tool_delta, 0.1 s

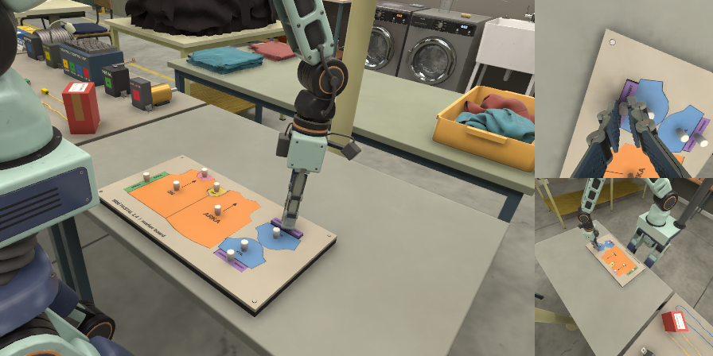R 75 462 621, -10 99 -9, -6 -9 -99, 12. Base. Camera 498, 4 52 85, 100 -7 0

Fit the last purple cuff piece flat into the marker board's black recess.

R501500500500500500488 B500500500
